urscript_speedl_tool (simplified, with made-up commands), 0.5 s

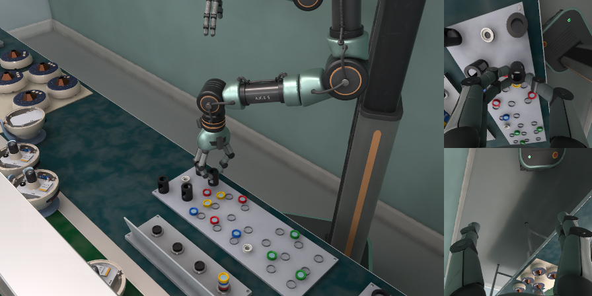R -20 627 1514, 0 100 0, -23 0 -97, 126, tips 0 -75 146, 12 74 147, -12 74 147. L -17 831 985, 0 100 0, 89 0 46, 22, tips 0 19 145, 12 -21 146, -12 -18 146. Base. Camera 893, 0 61 79, 100 -1 0

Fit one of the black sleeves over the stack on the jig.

right: speedl(in_tool([0.001, 0.002, -0.001, 0.00, 0.00, 0.00]), a=5)
right: rq_move(0)
right: set_thumb([0.000, 0.000, 0.000])
right: set_index([0.000, 0.000, 0.000])
right: set_middle([0.000, 0.000, 0.000])
left: speedl(in_tool([-0.218, -0.111, -0.088, 0.00, 0.00, -1.78]), a=5)
left: rq_move(242)
left: set_thumb([0.000, -0.004, -0.002])
left: set_index([0.000, 0.004, -0.001])
left: set_middle([0.000, 0.002, -0.001])
set_base([0.000, 0.001, 0.000])
